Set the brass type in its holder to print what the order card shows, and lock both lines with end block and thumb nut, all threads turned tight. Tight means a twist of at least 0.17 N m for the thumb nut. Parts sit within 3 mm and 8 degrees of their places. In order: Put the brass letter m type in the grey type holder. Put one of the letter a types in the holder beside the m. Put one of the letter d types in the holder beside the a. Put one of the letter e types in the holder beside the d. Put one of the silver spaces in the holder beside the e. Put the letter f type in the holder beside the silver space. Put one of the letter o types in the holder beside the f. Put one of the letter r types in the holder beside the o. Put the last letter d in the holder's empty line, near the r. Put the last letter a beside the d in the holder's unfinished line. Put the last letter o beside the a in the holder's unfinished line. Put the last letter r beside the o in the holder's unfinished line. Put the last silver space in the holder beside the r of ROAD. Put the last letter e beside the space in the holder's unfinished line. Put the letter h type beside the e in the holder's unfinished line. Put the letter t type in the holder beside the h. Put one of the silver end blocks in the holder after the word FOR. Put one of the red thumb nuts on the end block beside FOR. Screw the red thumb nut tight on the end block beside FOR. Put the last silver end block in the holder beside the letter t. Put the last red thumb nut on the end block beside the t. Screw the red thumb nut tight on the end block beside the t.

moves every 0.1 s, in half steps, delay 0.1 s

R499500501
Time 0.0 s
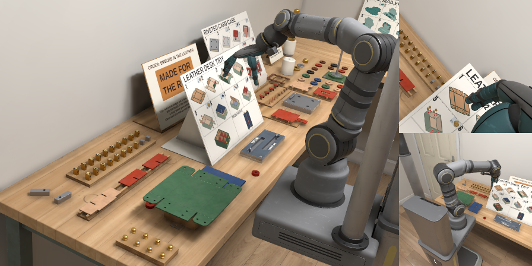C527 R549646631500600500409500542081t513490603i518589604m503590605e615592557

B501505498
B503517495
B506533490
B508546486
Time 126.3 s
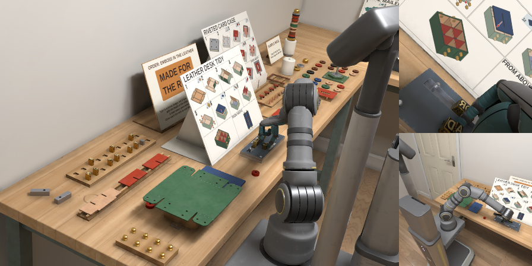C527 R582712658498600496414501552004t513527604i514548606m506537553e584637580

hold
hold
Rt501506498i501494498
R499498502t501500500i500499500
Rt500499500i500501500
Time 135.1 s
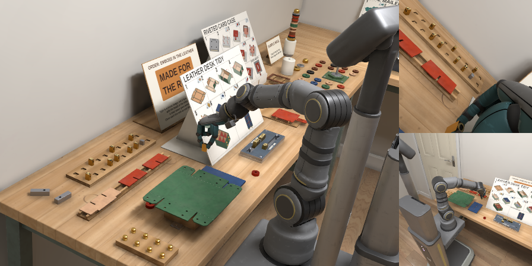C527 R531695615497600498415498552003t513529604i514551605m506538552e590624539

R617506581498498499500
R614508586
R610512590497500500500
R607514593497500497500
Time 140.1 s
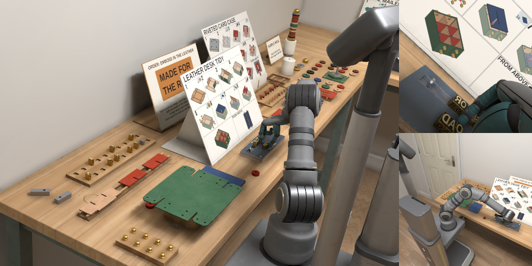C527 R584712660496600495415499552008t513525605i513554606m506538552e586638582

R500490500m500500506
R498480499i499501500m500500505
R492464494m500500504
R481454482m500499503
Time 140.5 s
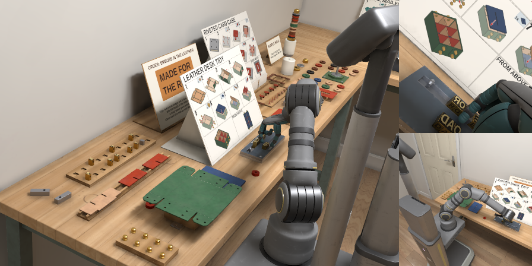C527 R584711660496600495415499552014t513521605i513557606m506537559e586638582

R460454458m500500502
R438460437501500498500
R418468415
R407472403
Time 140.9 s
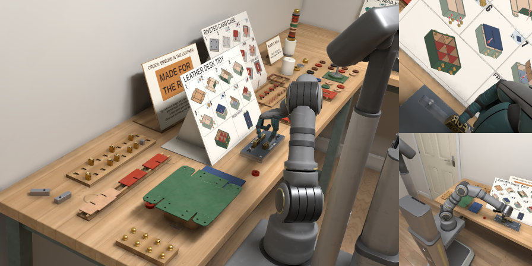C527 R579704655496600495415499552014t513520605i513557606m506537562e585633574

R399474396501500498500
R398476395
R393478397
R391480400502498501500
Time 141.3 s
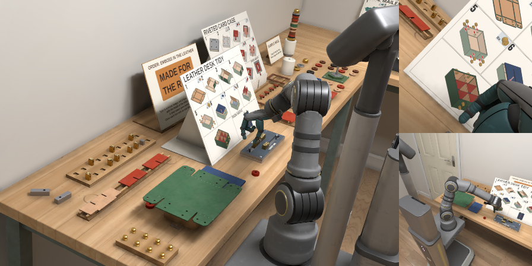C527 R563700639497600497415499553014t513520605i513557606m506537562e585625556

R386484406
R381488412503500500500
R374492423501500498500
R368496433
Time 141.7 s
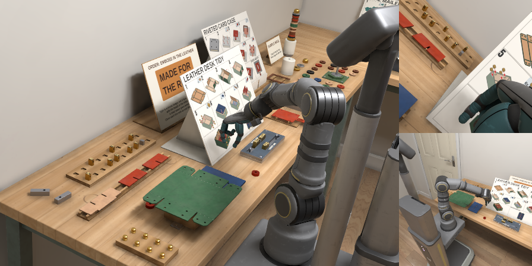C527 R545697623497600498415499552014t513520605i513557606m506537562e589623542

R362500446501500498500
R357504458
R354510471
R354512481502500501500
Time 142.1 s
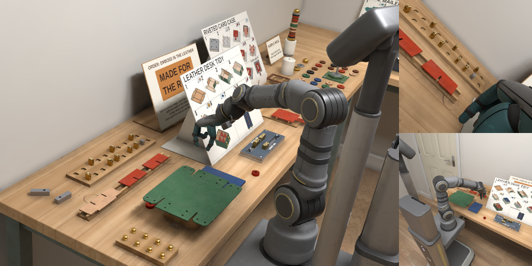C527 R524697614499600499415500552014t513520605i513557606m506537562e587623541

R352516490
R351518497502500501500
R350520504
R352522508503500500500
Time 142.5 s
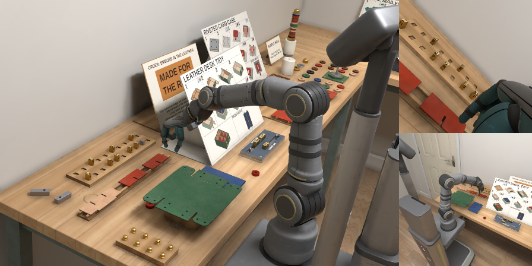C527 R500699611499600499415500552014t513520605i513557606m506537562e578625550

R356522512
R362522514
R379524516
R402526514
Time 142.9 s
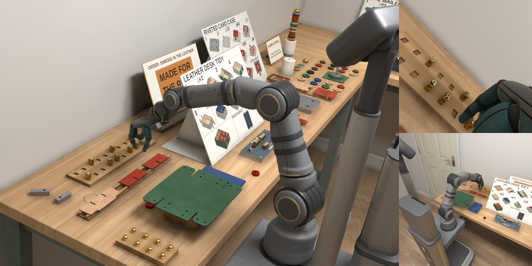C527 R477702612500600500415500552014t513520605i513557606m506537562e563631559

R434530513
R464530509
R485524506
hold
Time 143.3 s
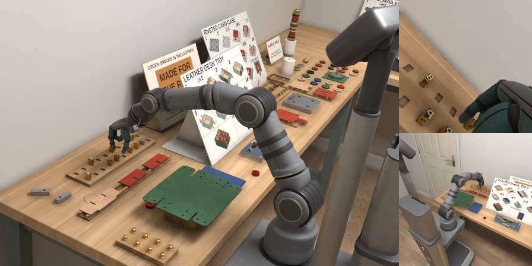C527 R464707614500600500415500552014t513520605i513557606m506537562e552638563

hold
hold
hold
hold
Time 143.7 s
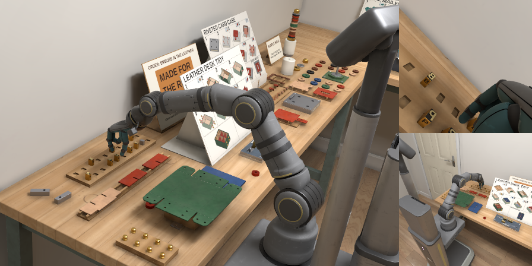C527 R463708614499600500415499552014t513520605i513557606m506537562e551639564

hold
hold
R500498503
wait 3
R502516501t500504500i500496500
R502532501500498500500t500506500i501494500
R502532501t500506500i501494500
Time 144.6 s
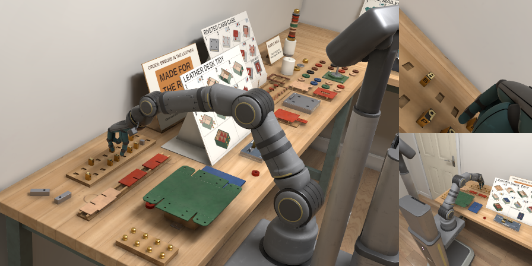C527 R463709614499600501415499552012t513522605i513556606m506537562e551639564

R500522500t500506500i501494500
Rt499506500i500494500
Rt500501500i500497500
Rt500505498i500495498
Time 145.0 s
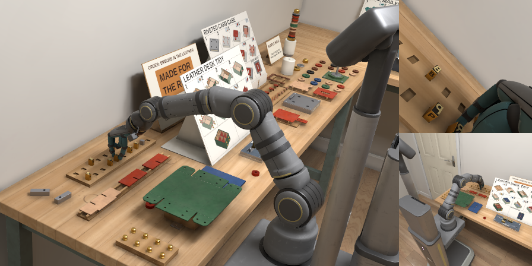C527 R463713614499600501414499552004t512527605i513551606m506537562e551640565

Rt501509496i501491496m500500498
Rt502512496i502489496m500500497
R502496501
R502486501m500500497
R502472501t501511497i502489496
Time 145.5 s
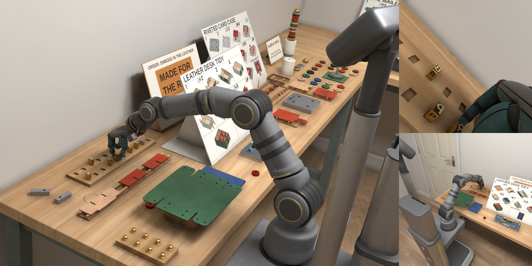C527 R463713614499600501414499552003t513528604i513550605m506537560e551640565

R506450500m500500497
R517434499
R550436493
R588448488m500500498
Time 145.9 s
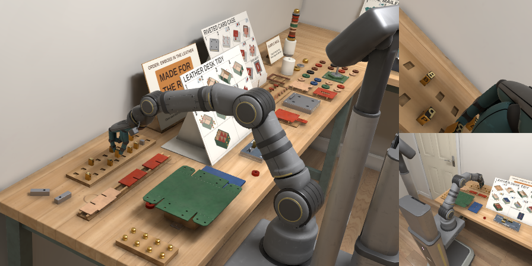C527 R464707614499600501414499552003t513528605i514549605m506537556e552638564

R622464486
R641472485
R647476488m500500498
R650478490
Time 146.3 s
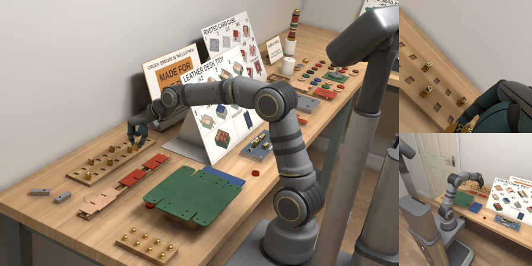C527 R480700612499600501414498551003t513528605i514549605m506537555e566630558

R651480494498498499500
R653484501
R651486510497500500500
R651488520
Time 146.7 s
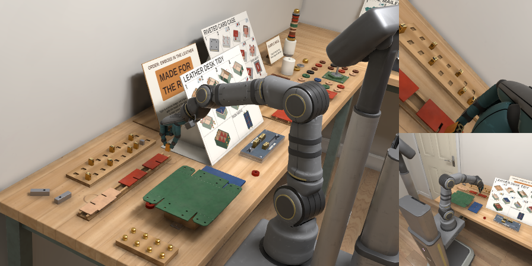C527 R504696611499600501414498551003t513528605i514549605m506537553e581624547

R649492532
R644494543
R640500558497500500500
R635504570
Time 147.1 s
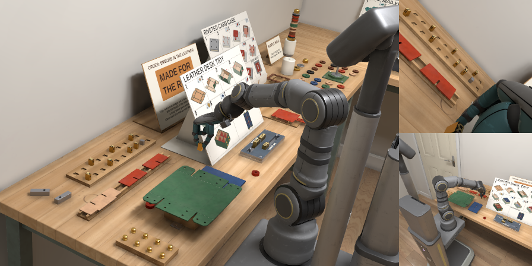C527 R528695615498600500414498551003t513528605i514549605m506537553e589623539

R629510583
R621512592497500500500
R615514600
R611516604496502499500
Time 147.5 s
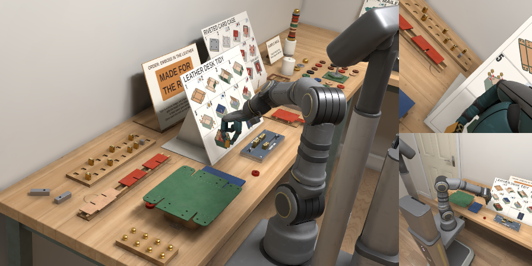C527 R549696627497600499414498551003t513528605i514549605m506537553e588624544

R605518608494502495500
R603520611490502487500
R599522610487500481500
R592522604484500476500
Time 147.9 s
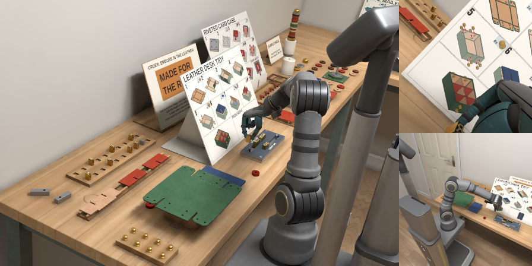C527 R567698644499600495414502552003t513528605i514549605m506537553e583627561

R583520591484500479500
R569520577489500483500
R550522553493500489500
R530524533
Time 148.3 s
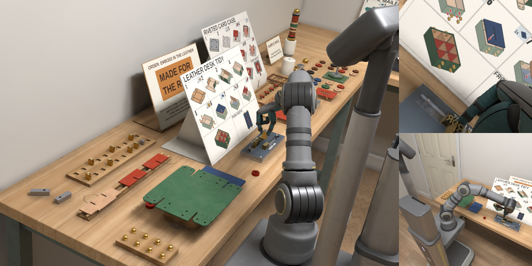C527 R581702659511598486415517551003t513528605i514549605m506537553e582637580

R514520514
hold
hold
R499500502
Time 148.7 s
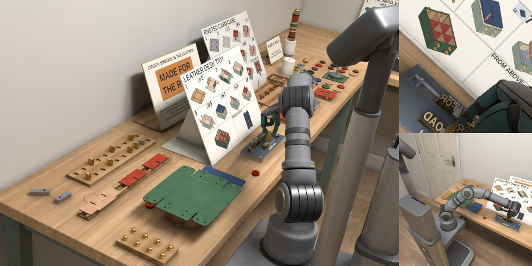C527 R585705663513598485416519550003t513528605i514549605m506537553e583641585

hold
hold
R500510500501500498500
R500520500504500498500
R498526499
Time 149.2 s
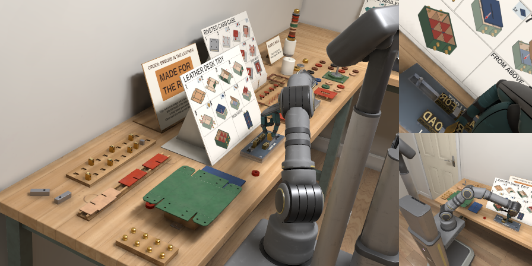C527 R585705663513598485416519551003t513528605i514549605m506537553e583641585

R497526500
R496520502
R495514503
R493508502
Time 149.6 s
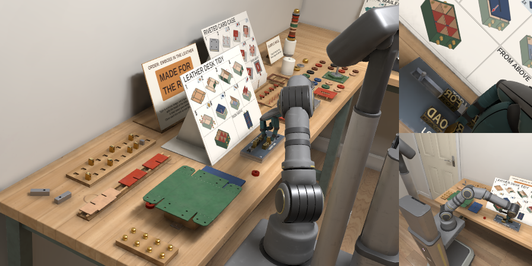C527 R585709663514598487416519551003t513528605i514549605m506537553e583641585

R493504502
R496504499505500507500t502512496m500501499
R500506497510500516500
R505508494513500524500
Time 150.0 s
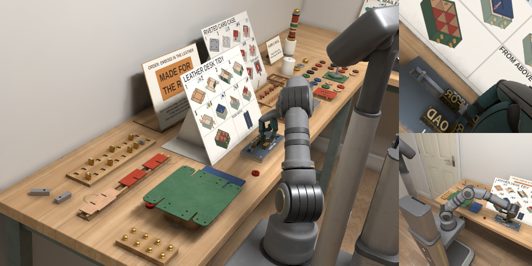C527 R584711664513598487416518551003t513528605i514549605m506537553e583642586

R506508492515500526500
R505506491512500523500
R502504491508500515500
hold
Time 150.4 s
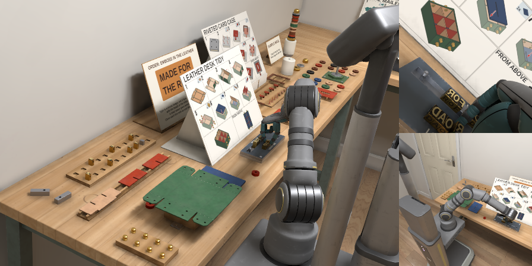C527 R585712663500600494414503552003t513528604i514549605m506538552e586640584

hold
hold
hold
hold
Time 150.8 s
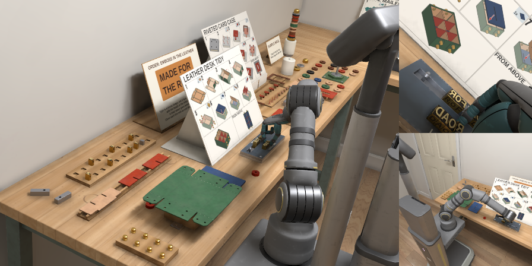C527 R585712662497600496414499552003t513528604i514549605m506538552e587639583

hold
R498500499
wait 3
Rt501506498i501495498
Rt501500500i500499500
R500498500t500499500i500501500
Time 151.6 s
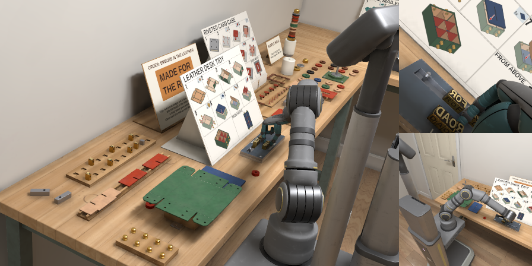C527 R585712662497600496414499552004t513528604i514550605m506538552e587639583

Rt500498500i500501500
Rt500498500i500502500
Rt500497500i500502500
Rt500495500i499506500m500499504
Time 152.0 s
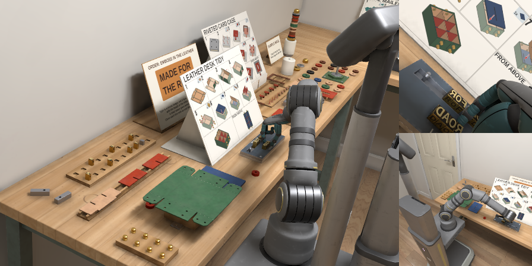C527 R585712662497600496414499552007t513525604i514552606m506538552e587639583

R497498500t500496500m500498506
R497492500m499499507
R497482497m499500505
R492464494m500500504
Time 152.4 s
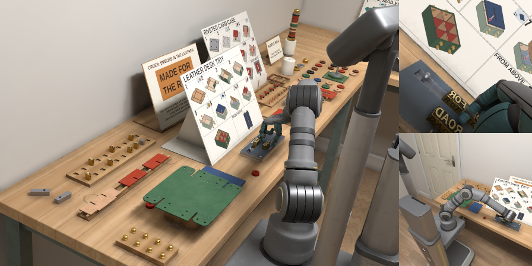C527 R585712662497600496414499552013t513521604i513558606m505536559e587639583

R482452485m500500502
R460448464503500500500m500500502
R437454444504500498500
R416460423505500497500
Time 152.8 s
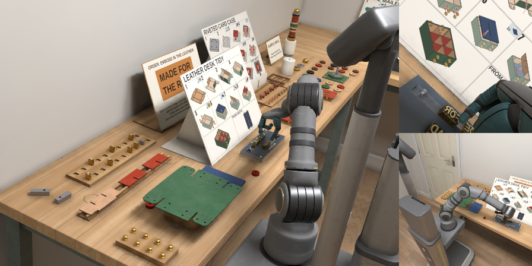C527 R581705659497600497414499552014t513521604i513558606m505536562e586636579

R405464411505498497500
R400466402505498497500
R399466399505498497500
R398466401504500498500
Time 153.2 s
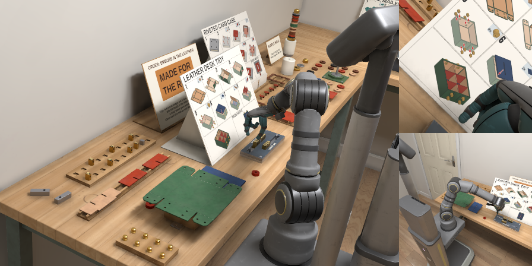C527 R567699645499600501414499551014t513521604i513558606m505536562e584627563

R397466402504498498500
R393466407504498498500
R389468411504498498500
R381474421504500498500
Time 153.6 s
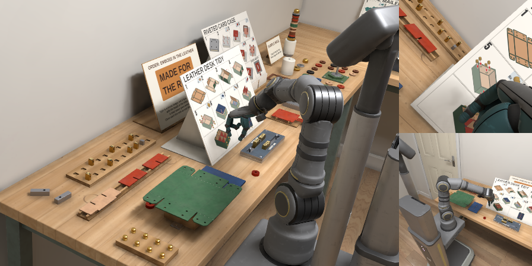C527 R550693629500600504414498551014t513521604i513558606m505536562e587624545

R374480432506500500500
R365490452506500500500
R360500471504500498500
R358512495504500498500
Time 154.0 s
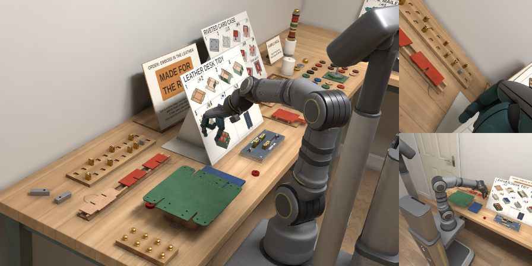C527 R530690619502600507414498551014t513521604i513558606m505536562e589624538

R359520515
R362528533503500500500
R368534548
R373538560503502500500
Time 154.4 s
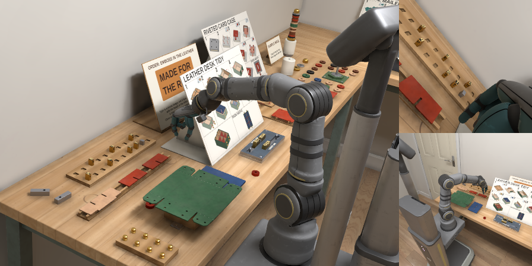C527 R507693621503600508414498551014t513521604i513558606m505536562e581624548

R380542571
R389544582
R402544588
R426544584
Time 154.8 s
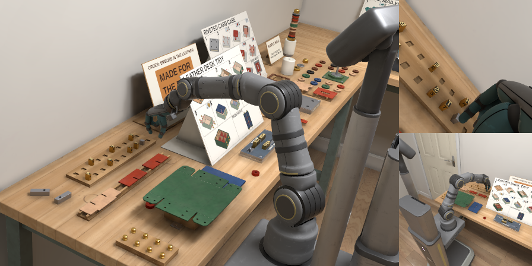C527 R488700632504600509414499552014t513521604i513558606m505536562e567631563

R446544573
R470544551
R487540528500500500500
R497528513
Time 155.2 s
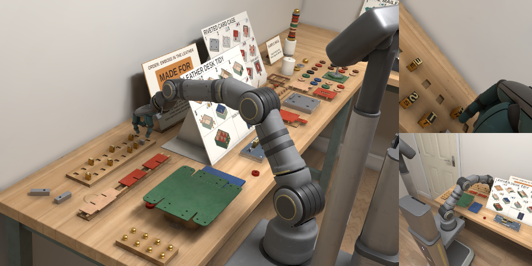C527 R479707643504600509414498552014t513521604i513558606m505536562e557641574

hold
hold
hold
hold
hold
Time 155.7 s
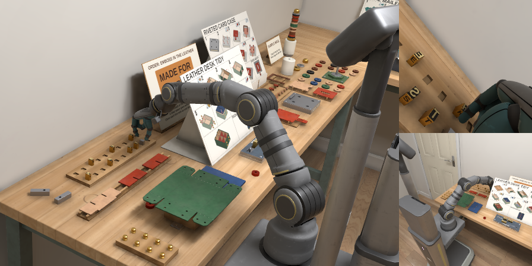C527 R479709644504600509414499552014t513521604i513558606m505536562e556643575

hold
R502500501
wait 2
R502514501t500505500i500494500
R503528503
R503530503t500505500i500493500
R500520503t500504500i501493500
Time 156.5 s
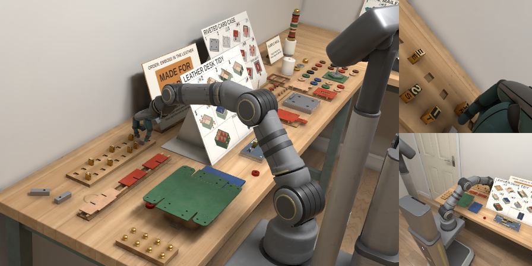C527 R479711644504600509414499552009t513524605i513554606m505536562e556644576

Rt500504500i501493500
Rt500501500i501497499
Rt500505498i501494497
Rt501509497i502491496m500500498
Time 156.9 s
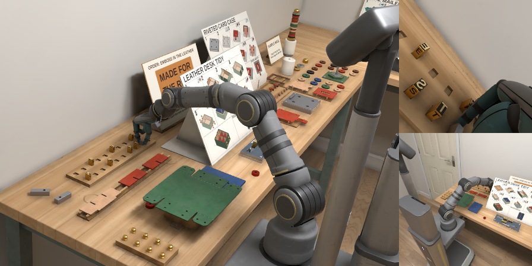C527 R479714644504600509414498552004t513526605i513549606m505536562e555644576

Rt501512496i501489496m500500497
R502498501
R500486500m500500497
R501472498t501510497
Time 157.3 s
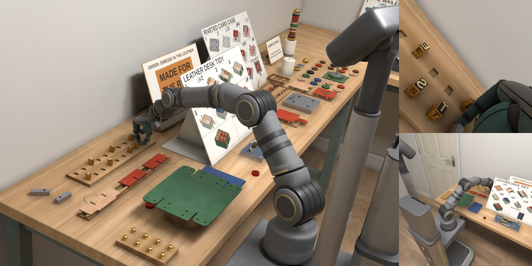C527 R479714644504600509414499552003t513527604i513549605m505536560e555644576

R501450498m500500497
R508434494
R531426476501502498500
R556424456m500500498
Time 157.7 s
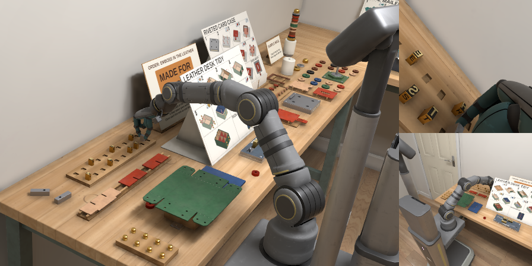C527 R480708644504600509414498552003t513527604i513549605m505537557e556643575

R581428435501504498500
R596434427501508498500
R606440422500508500500m500500498
R613442425498508499500
